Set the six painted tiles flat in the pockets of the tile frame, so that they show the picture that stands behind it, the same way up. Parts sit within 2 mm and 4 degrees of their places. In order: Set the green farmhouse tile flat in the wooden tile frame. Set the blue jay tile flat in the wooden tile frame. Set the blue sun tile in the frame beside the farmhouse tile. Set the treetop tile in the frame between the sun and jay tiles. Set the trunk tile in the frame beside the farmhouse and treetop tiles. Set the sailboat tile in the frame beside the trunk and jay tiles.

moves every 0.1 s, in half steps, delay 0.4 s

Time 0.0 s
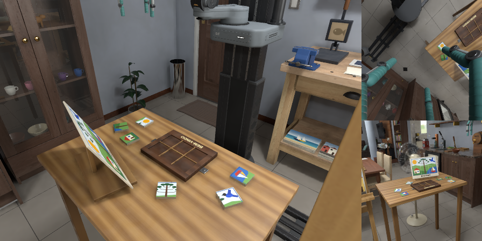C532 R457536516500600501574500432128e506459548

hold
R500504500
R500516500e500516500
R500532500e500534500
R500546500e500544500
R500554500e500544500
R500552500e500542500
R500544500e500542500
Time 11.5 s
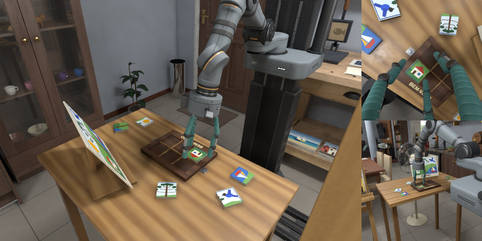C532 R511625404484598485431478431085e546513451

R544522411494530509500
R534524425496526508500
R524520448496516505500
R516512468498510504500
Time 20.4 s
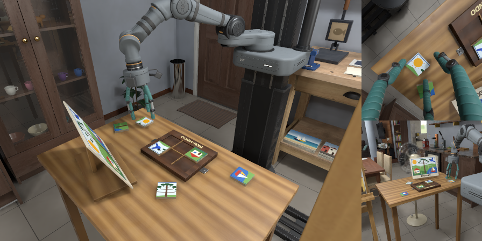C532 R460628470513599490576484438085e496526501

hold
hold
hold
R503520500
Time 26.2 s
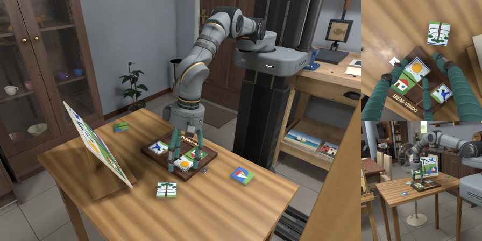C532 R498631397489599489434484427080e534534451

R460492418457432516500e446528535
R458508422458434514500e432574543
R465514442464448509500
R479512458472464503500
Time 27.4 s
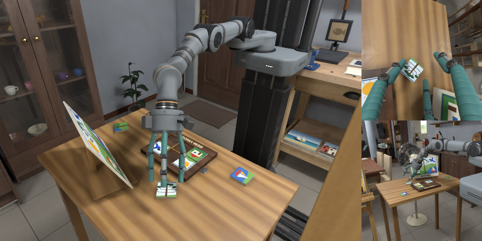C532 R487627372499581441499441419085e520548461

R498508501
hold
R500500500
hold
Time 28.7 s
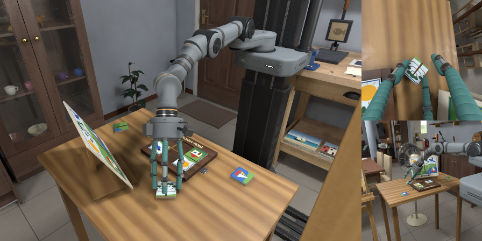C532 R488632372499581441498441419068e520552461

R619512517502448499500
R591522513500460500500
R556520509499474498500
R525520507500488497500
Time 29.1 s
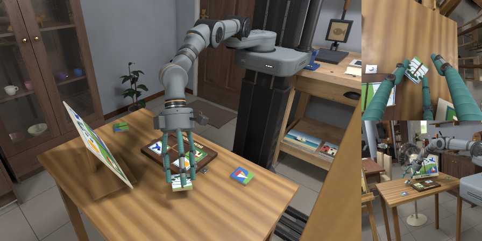C532 R502626374511581442516441421068e522544463

R508524501
R502524499
R499518498500500500517
R500508500
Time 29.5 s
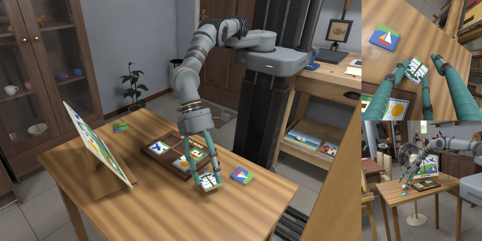C532 R521629377527581448538441429068e525545463

hold
hold
hold
hold
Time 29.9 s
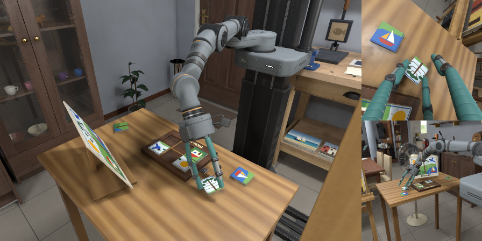C532 R522634377529581449539441429068e525548462

hold
hold
R500492500
R500482500
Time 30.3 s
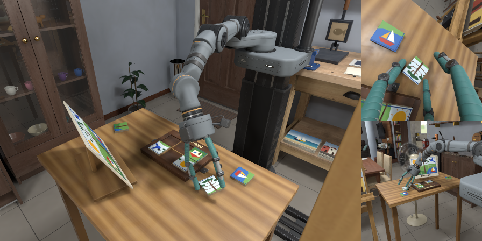C532 R523634377529581449539441429085e525548462

R499474498501508502500
R499474498504518502500
R499478498508536504500
R495484496512552503500
R496492495514562502500
R492498496516566501500
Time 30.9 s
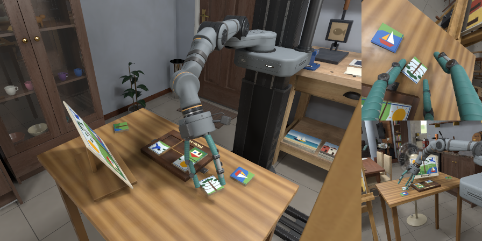C532 R522631377527581448537442428085e526545463

R495500496516568501500
R493502498516566501500
R499502498516568498500
R494504502518574494500
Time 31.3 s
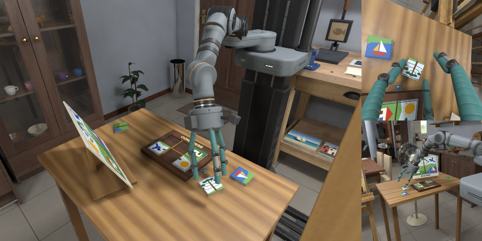C532 R521627376508585449511448415085e533533461

R489502505518582491500
R484502509517580493500
R488502507512570493500
R492504506508550494500
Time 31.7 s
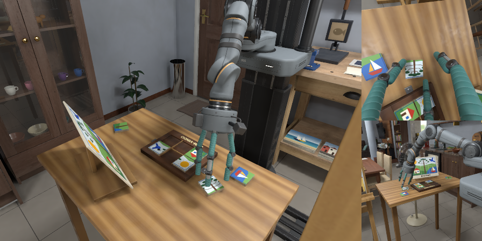C532 R520627376487591460467458415085e547524448

R496504505505530496500
R498502504502514499500
R500500500
hold
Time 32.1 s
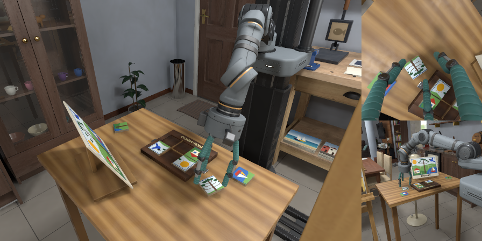C532 R518628376477595481424470442085e555533440

hold
hold
R499518498
R498536497
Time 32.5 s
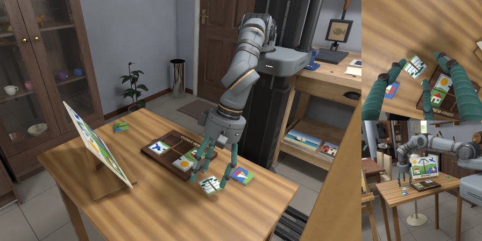C532 R518628377476596487416472453085e555537439

R498536497
R498522497500500500481
R500508500
R500502500
hold
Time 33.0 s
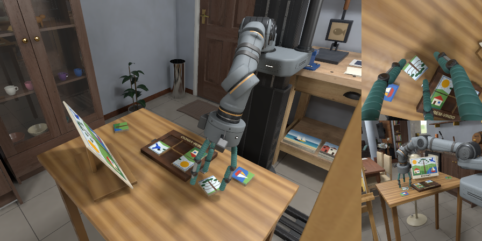C532 R517632377476596487416473453085e555541438

hold
hold
R500500500500500500494
R500490500
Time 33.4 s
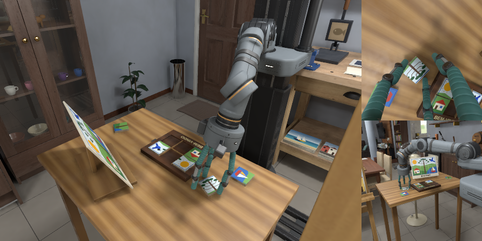C532 R517634377476596487416473453070e555543438

R498480501
R495466504500492500500
R490460510503482500505
R481462519503464500500
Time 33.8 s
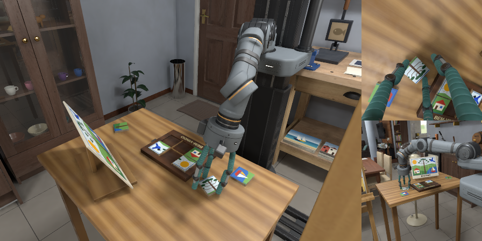C532 R517634377476596487416473453068e555543438

R473468527503448500500
R464474536504430499500
R461480541504418499500
R459488545504414499500
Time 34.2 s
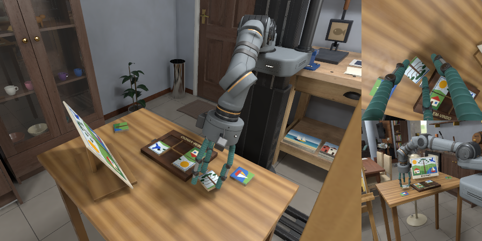C532 R516628377477596486419473448068e554537439

R460492547503414500500
R462498550503412500500
R463504552504412502500
R463512554504412502500
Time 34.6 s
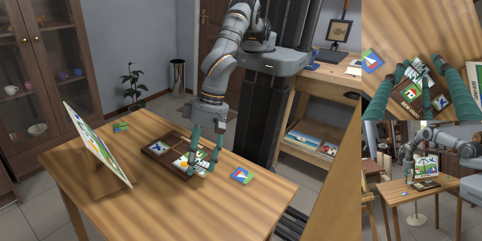C532 R510623384485597479454474415068e545526447

R463514554502414503500
R466516552500424503500
R472514543500436503500
R480510530501454502500
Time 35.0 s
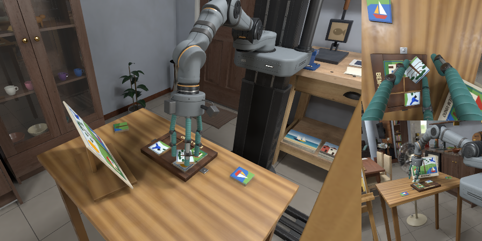C532 R501622395499597476514477404068e531525457

R489506518501472502500
R494502509501488502500
hold
R500500500
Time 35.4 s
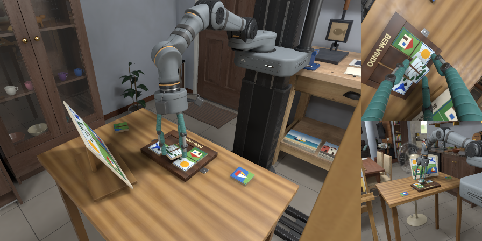C532 R494625406510597479564478426068e521530463

hold
hold
hold
R503510500502500499500
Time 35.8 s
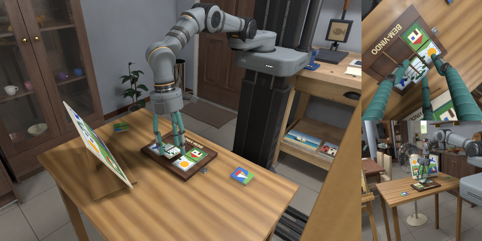C532 R492626408512597481573479435068e519532464

R504520502503498498500
R503522500
R502518499
R504510499
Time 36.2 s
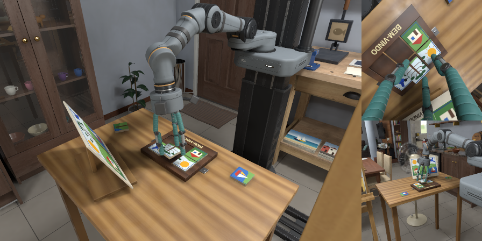C532 R492626408512597481573479435068e519532464

R507502500
R506500501499500498500
R503502500496500495500
R501504502495500494500
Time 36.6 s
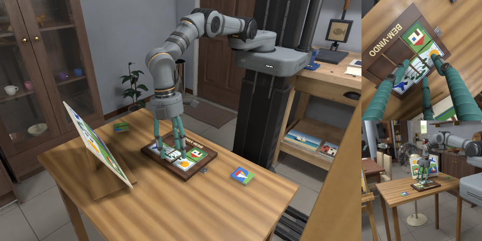C532 R493630408513598483573479435068e519536463

R500504500495500494510
R500502500496500495509
hold
R500500500
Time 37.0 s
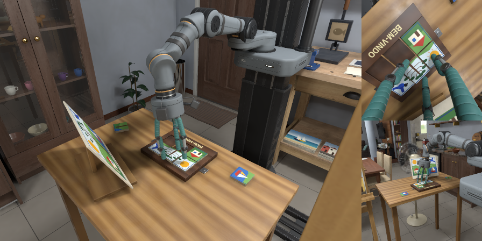C532 R493631408514597481573477436068e518536464

hold
hold
R500494500500500500508
R498486501500502500500
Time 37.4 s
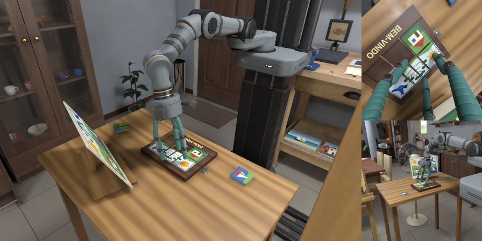C532 R494631408517596479572473436077e517537465

R490476507500508500500
R477470517502520499500
R456468532502538499500
R437470546502556499500
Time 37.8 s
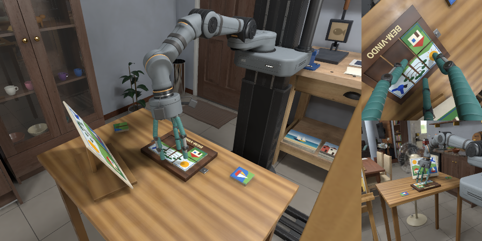C532 R494630408517596478572473436079e517537465

R416474562500576497500
R403478571500588497500
R396486579500592497500
R395494580499594498500
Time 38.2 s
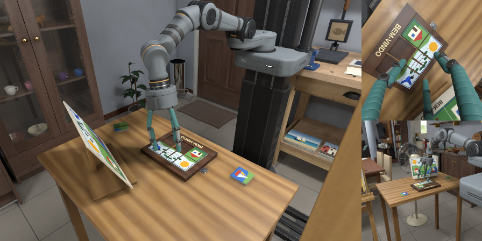C532 R487624413513596476557473423085e516531468

R394504583499594498500
R396512584502594499500
R398520587502594499500
R401524585500590500500
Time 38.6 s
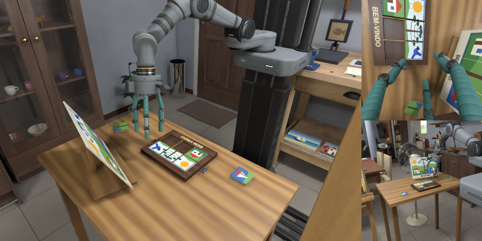C532 R466620428498596473498473404085e510522478

R412526580498582501500
R429524565498568501500
R453518544501546502500
R470512527501528502500
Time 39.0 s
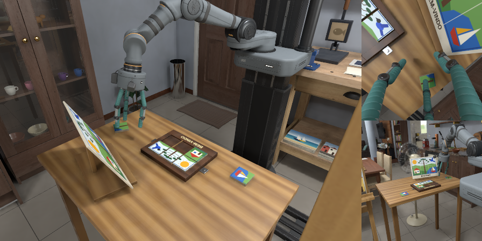C532 R444623446482596480436473428085e505525486

R485504511501514502500
hold
hold
hold
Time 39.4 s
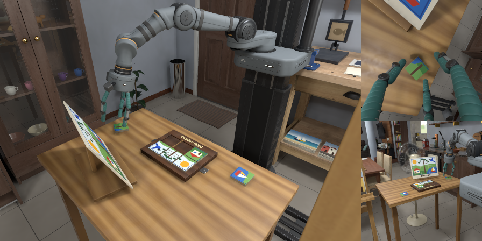C532 R431628459476596489411473462085e499534489

hold
hold
R501520502
R504538502
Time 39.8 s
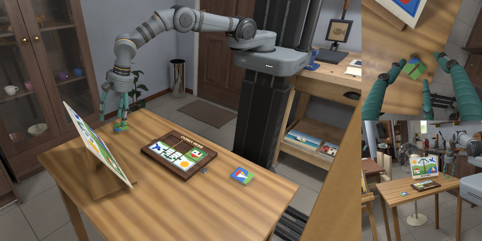C532 R430628460475596490410473466085e499536489

R504538502
R500522500498498501481
hold
R501502502500500500500
hold
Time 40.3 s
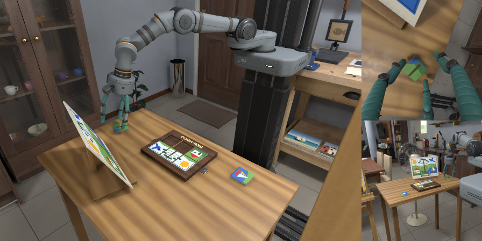C532 R430632460475596490410473465085e498538489

hold
hold
R500498500500500500494
R500490500
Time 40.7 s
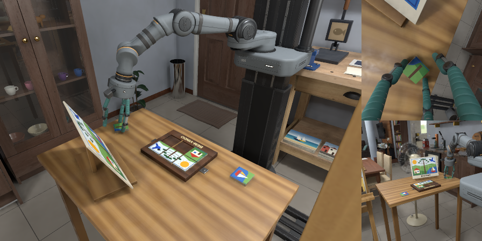C532 R430635460474596490410472465072e498539489

R502478499500498500500
R506468495500492500500
R513462491500482500505
R526466481502464499500
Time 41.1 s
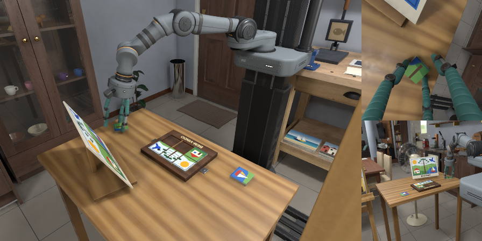C532 R430635460475596490410473465068e498539489

R539470472502446499500
R553476464503428500500
R562482459503416500500
R566486459502412499500
